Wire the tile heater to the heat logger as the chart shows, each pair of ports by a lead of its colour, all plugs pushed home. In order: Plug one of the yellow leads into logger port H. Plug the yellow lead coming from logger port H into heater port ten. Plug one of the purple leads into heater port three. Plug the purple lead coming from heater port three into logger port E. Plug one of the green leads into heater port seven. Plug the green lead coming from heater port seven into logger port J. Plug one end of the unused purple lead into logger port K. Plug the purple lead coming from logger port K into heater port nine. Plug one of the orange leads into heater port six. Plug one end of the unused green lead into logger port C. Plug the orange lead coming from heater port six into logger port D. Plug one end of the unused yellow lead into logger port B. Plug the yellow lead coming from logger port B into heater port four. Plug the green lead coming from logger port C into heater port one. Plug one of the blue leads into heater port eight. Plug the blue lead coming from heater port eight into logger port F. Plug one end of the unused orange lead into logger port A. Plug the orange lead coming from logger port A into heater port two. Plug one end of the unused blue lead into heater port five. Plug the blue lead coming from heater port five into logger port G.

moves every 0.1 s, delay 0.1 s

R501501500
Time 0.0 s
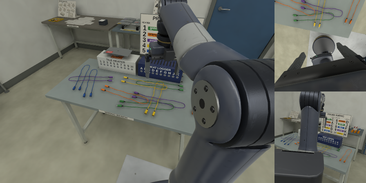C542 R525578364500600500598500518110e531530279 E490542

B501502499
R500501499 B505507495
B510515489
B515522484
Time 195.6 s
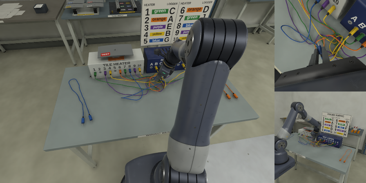C550 R530640392468594512535500594013e544539316 E491550

R540498535500533499500
R541499535501533499500
R541499535501534499500
R541500534500534500500
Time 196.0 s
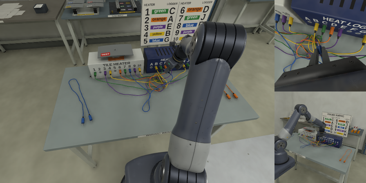C550 R548639408478594526577500564013e550544322 E491550

R536510531500529500500
R528521527500523499500
R516524518501513499500
R506520508
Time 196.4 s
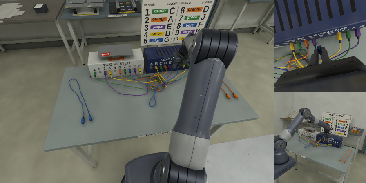C550 R565644424493594533598500519013e554552331 E491550

R501511501
R500504499500500500500
hold
hold
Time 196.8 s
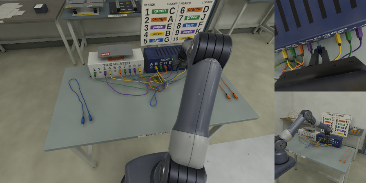C550 R566649426495594534599499515013e554555334 E491550

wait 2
R501501501
R502501503
R501501505
R501501505
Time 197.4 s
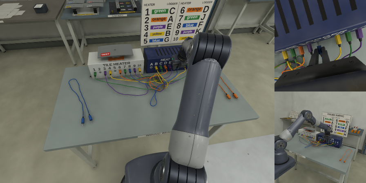C550 R566649427495594534599499515013e554555334 E491550

R501501505
R500501505
R500501506
R500501507
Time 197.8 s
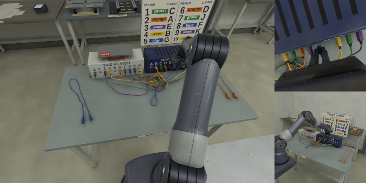C550 R566649429495594534599500515013e554557336 E491550

R500501507
R500501508
R500501509
R500501509
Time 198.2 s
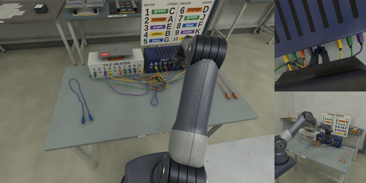C550 R566649431495594533599500515013e554558337 E491550

R501501506
R500501507
R500501508
R500501509
R500501510
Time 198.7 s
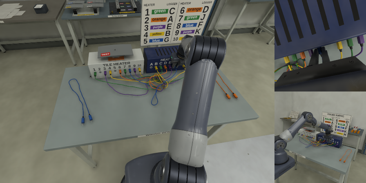C550 R566649431495594532599500515013e554559338 E491550

R500501511
R501502501501500500500
hold
hold
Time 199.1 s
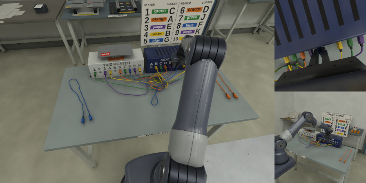C550 R566649431495594533599500515013e554559337 E491550

hold
hold
hold
R501501500
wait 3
R501501500500500500510
R501501500500500500508
hold
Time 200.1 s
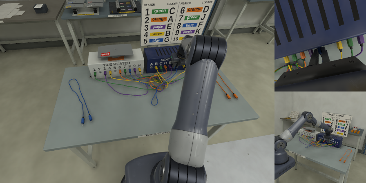C550 R566649431495594533599500515018e554559337 E491550

hold
R502497499
R502490498501500500500
R503484494501505500500
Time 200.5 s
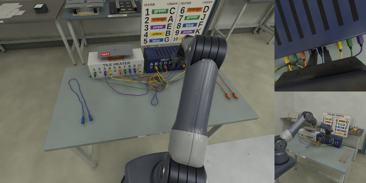C550 R566648430495594533599500515021e554558337 E491550

R505482484500515500500
R510484478500525500505
R518493478500530500500
R525500480499532500500
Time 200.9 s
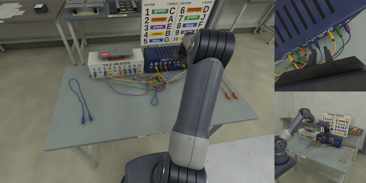C550 R569641424505594534599500488026e552551330 E491550

R531501481499534500500
R534501481499534501500
R535500482499533501500
R535501482499533500500
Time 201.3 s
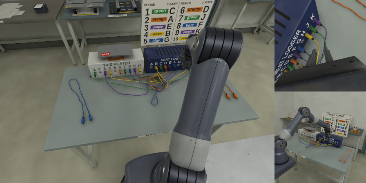C550 R582641415519595526581500441026e554548327 E491550

R534501482500533500500
R534501482500534500500
R534501482499534500500
R533501482499533500500
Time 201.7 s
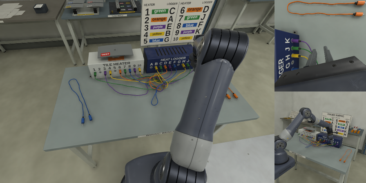C550 R597641407529595513542500409026e557550327 E491550

R533501481500534501500
R532501482500533501500
R533501482500533500500
R532501482500533500500
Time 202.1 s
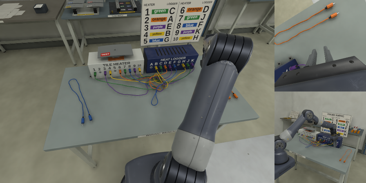C550 R611641399531595497492500400026e564554329 E491550

R532501482500533501500
R532502482500533501500
R533504481500533500500
R534506481500533500500
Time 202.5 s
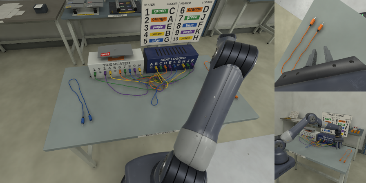C550 R625641391524595483444500417026e572560331 E491550

R536508481500533500500
R539512480500532500500
R541517480501530500500
R538518482501525500500
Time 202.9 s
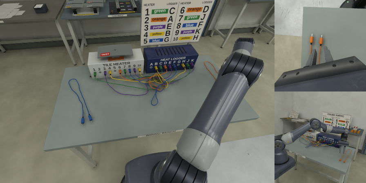C550 R641645382513596474411500455026e584571332 E491550

R529514487500517500500
R518509493500510500500
R509505498
R504502500
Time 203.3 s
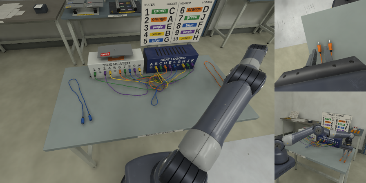C550 R651650377506596472403500477026e594582331 E491550

hold
hold
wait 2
R502501502
hold
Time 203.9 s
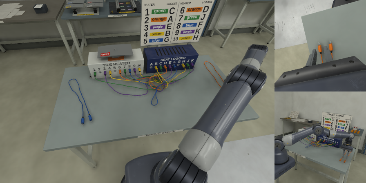C550 R651651377507596472403500477026e594582331 E491550

R503502502
hold
hold
R503505501500498500500
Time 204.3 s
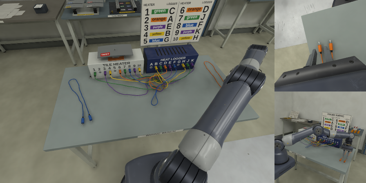C550 R651651377507596472403500476026e594583332 E491550

R504511502500496500500
R504519502501495500500
R505522502501494501500
R504519502
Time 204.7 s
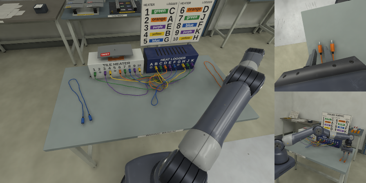C550 R651657377508596473404500470026e594584332 E491550

R503514502500498500500
R502507501
hold
hold
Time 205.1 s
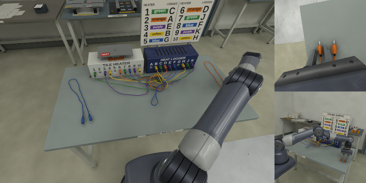C550 R652661378509596473405500467026e595586332 E491550

R502501501501500500474
hold
hold
hold
hold
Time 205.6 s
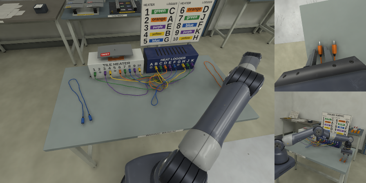C550 R652661378509596474405500467024e595585332 E491550

hold
hold
hold
R502493501500498500500
R501483501500494500500
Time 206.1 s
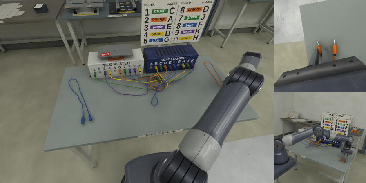C550 R652661378509596474405500467013e595585332 E491550

R494470503500485500500
R485462506499477501500
R473469510500472501500
R462483514500468500500
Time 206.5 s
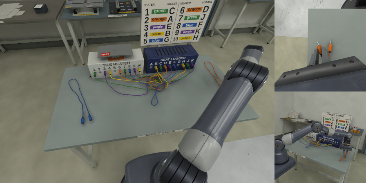C550 R649651378513596476412500452013e590574330 E491550

R455492515500467500500
R452496516500467501500
R452498517500467501500
R451498517500467501500
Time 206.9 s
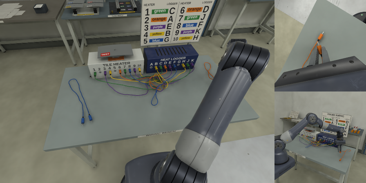C550 R632644385523596485444500417013e575558327 E491550

R450498517500467501500
R451499517500468501500
R450499517500468501500
R450498517500467501500
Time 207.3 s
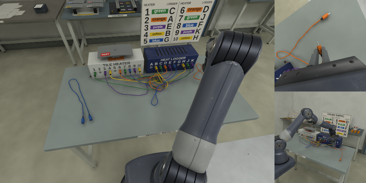C550 R607642393528596499499499400013e563549325 E491550

R451498517500467501500
R450499517500467501500
R449499516501468501500
R448498516501467501500
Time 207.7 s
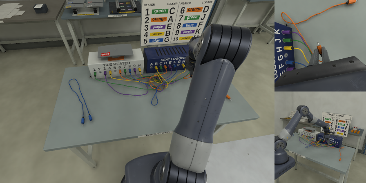C550 R584641401524596512548499412013e553545323 E491550

R449498516500467501500
R449498516500467500500
R448497516500467500500
R449498515500467501500
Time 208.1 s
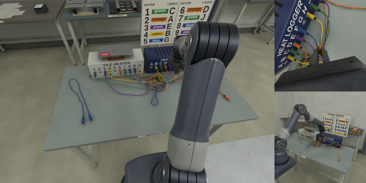C550 R560640408515596523585499447013e545543322 E491550

R449499515500467501500
R450500515500468501500
R456510515500472501500
R466521514500479501500
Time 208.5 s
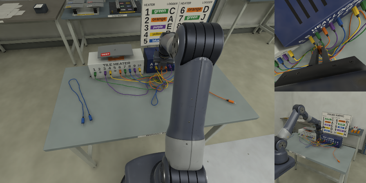C550 R537639415502596527600499494013e538544324 E491550

R482524510500488500500
R494520504
R501511501
hold
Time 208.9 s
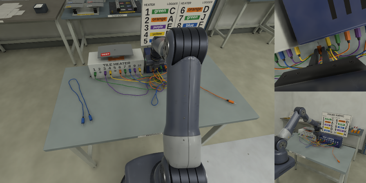C550 R527648420497596527599499515013e535550331 E491550

hold
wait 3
R501500499
R501500498
hold
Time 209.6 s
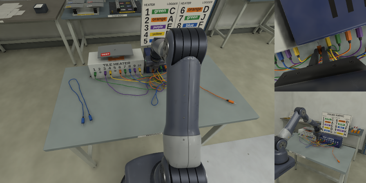C550 R527649420497596527599499514013e535550331 E491550

hold
hold
R501501500500499501500
R501501502
R502501503500499500500
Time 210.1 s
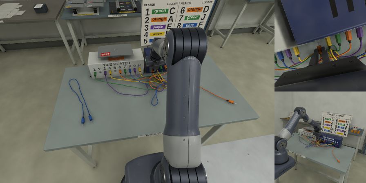C550 R527649420496596527599500515013e535550331 E491550

R501500504500499500500
R500500505
R500501505
R500500506
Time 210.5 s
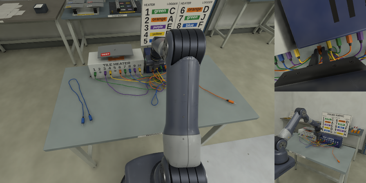C550 R527649421496596526599500516013e535551332 E491550

R500501507
R500501507
R500501507
R500501508
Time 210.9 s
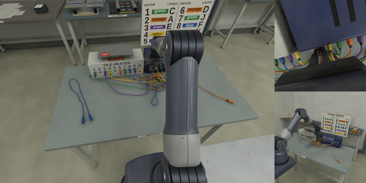C550 R526649423496597525599500516013e535553334 E491550

R500501508
R500501507
R500501506
R500501507
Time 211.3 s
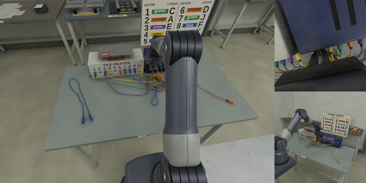C550 R526649425496597525599500516013e535554335 E491550

R500501508
R500501509
R500501510
R500501511
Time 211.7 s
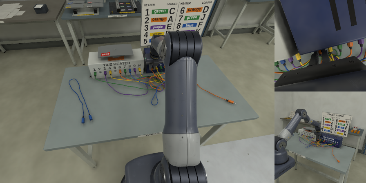C550 R526649425496597524599500516013e535554336 E491550

R501501501501500500500
hold
hold
hold
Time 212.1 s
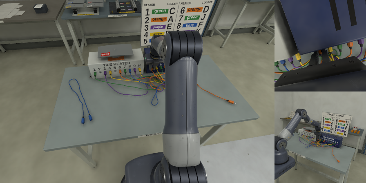C550 R526649424496597525599500516013e535554335 E491550

hold
hold
R501501500
hold
hold
hold
R501500499
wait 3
R501500499500500500510
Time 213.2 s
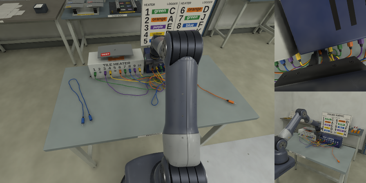C550 R526649424496597525599500516013e535554334 E491550

R501500499500500500508
hold
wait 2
R501494499501500501500
R502486497502501501500
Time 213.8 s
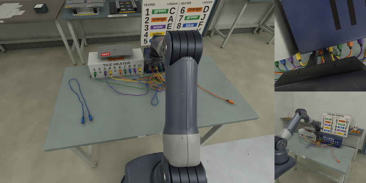C550 R526649424496597525599500516021e535554334 E491550

R505482487501509500500
R510482477501519500504
R524488473501527500500
R540496473501531500500
